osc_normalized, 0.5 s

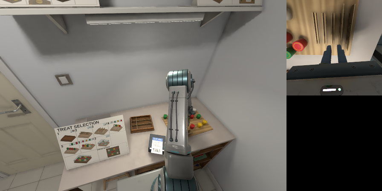R 443 -286 80, 0 -1 -100, -99 -16 0, 15. Base. Head -14 40. Camera 6 130 855, 74 -19 -64, -24 -97 0

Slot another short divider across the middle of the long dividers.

[-0.102, -0.199, -0.064, 0.003, 0.001, -0.128, 0.72, 0.000, 0.000, 0.000, 0.000, 0.000]
